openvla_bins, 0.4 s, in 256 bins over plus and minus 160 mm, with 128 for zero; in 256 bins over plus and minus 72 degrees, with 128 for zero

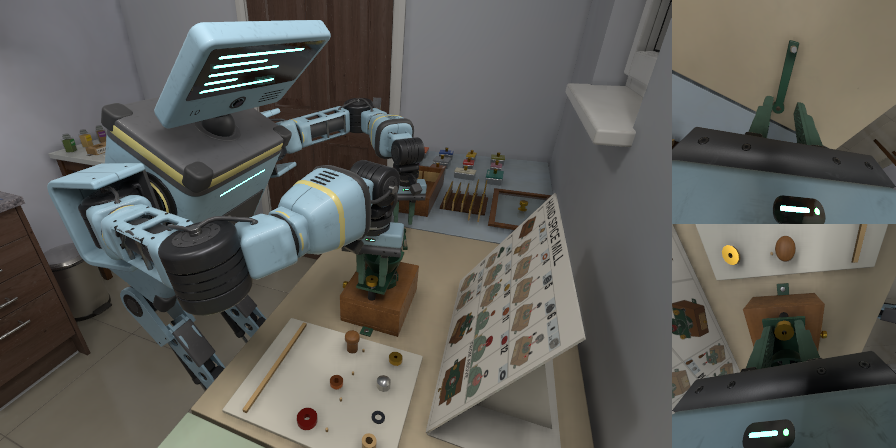R 73 108 751, 4 86 51, -97 -9 23, 30. L 198 -12 1102, 3 88 47, -100 -1 8, 30. Base. Camera 577, -3 -88 -48

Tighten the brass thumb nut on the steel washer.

128 120 123 127 110 118 70 128 128 128 128 128 128 70 128 128 128
